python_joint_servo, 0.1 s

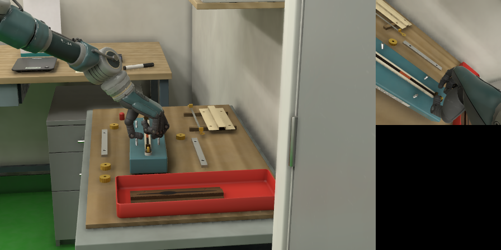R joints 56 77 -90 109 34 -37 62, 474 -328 84, -1 0 -100, 100 0 -1, 9, tips 17 30 106, 18 64 108, 6 43 74, -10 40 66, -21 39 59. Torso joints 792. Base. Camera 415 -1785 623, 10 94 -32, 99 -11 0
arm.servo_j([0.976, 1.352, -1.572, 1.911, 0.585, -0.645, 1.084])
arm.gripper.move(0.009)
arm.move_thumb(0.017, 0.030, 0.106)
arm.move_index(0.018, 0.064, 0.108)
arm.move_middle(0.006, 0.043, 0.074)
arm.move_ring(-0.010, 0.040, 0.066)
arm.move_little(-0.021, 0.039, 0.059)
torso.move(0.792)
base.move(0.000, 0.000, 0.000)

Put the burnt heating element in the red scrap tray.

arm.servo_j([0.956, 1.342, -1.569, 1.892, 0.544, -0.644, 1.124])
arm.gripper.move(0.008)
arm.move_thumb(0.018, 0.030, 0.106)
arm.move_middle(0.006, 0.044, 0.074)
